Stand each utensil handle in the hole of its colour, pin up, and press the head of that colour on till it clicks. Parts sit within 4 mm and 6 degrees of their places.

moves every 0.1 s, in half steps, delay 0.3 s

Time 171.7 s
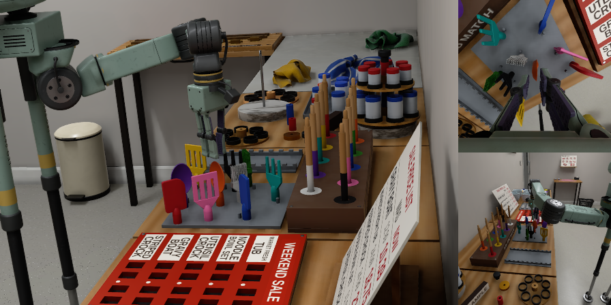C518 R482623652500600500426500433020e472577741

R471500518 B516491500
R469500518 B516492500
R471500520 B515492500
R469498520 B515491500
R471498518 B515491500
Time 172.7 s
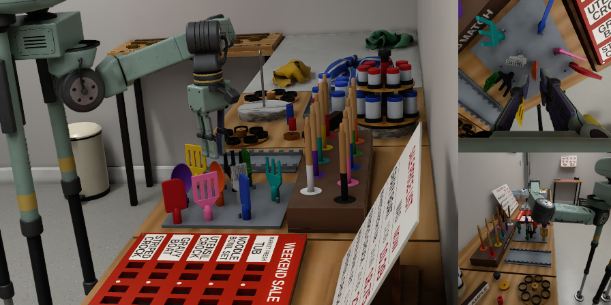C518 R483623652500600500426500433020e484576742

R477502516 B512493500
R477500516 B512493500
R477498514 B512493500
R481500513 B510494500
R481500511 B509495500
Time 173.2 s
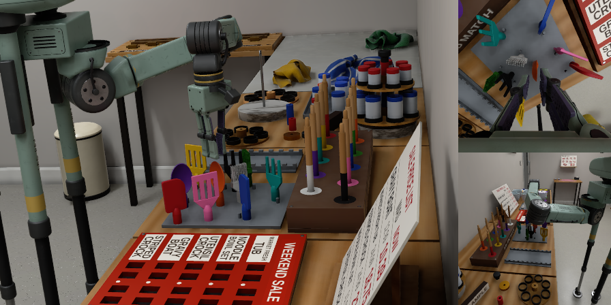C518 R482623652500600500426500433020e489577741

R483500511 B508495500
R487500509 B508496500
R489500509 B507496500
R488500507 B506497499
R490500507 B505497500
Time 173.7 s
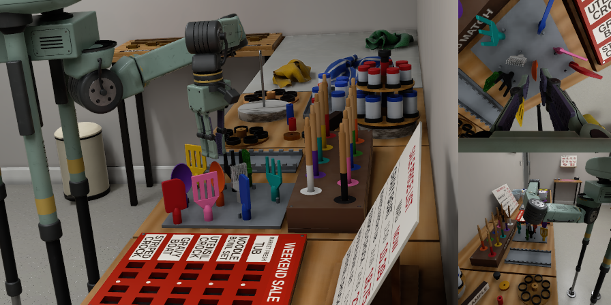C518 R482623652500600500426500433020e492576741

R492500505 B504498500
B503498500
R496500502
hold
hold
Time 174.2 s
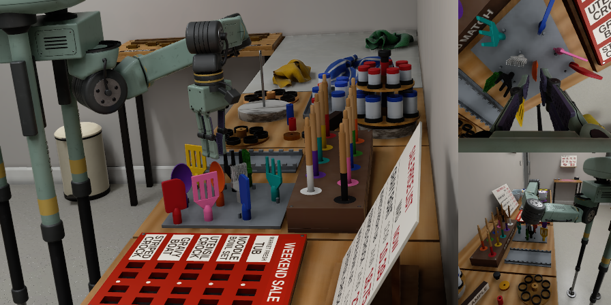C518 R483623652500600500426500433020e494576741

hold
hold
R502508500
R502518502
R502538502
R502552502500502500500
